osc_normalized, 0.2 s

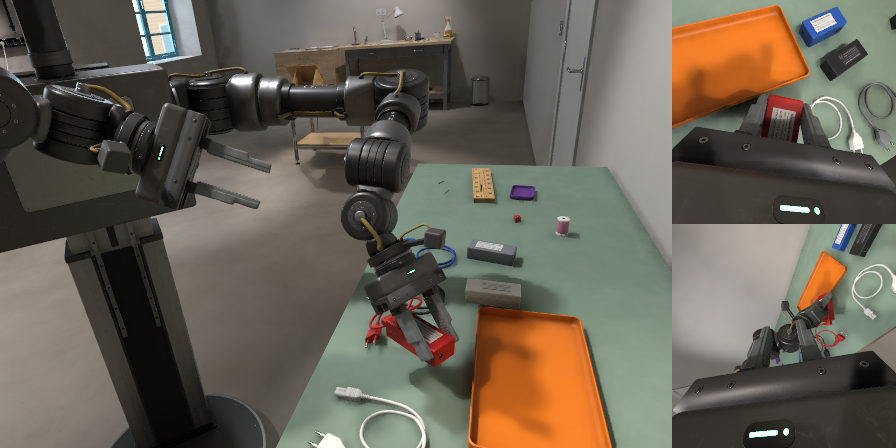R 527 198 1177, 41 81 -41, 18 -51 -84, 34. L 617 399 913, 64 11 -76, 19 -98 1, 45. Camera 1034 64 1355, -82 38 -42, 45 89 -8

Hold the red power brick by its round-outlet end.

[0.000, 0.000, 0.000, 0.000, 0.000, 0.000, 0.39, -0.008, 0.011, -0.210, 0.017, 0.002, -0.011, 0.37]
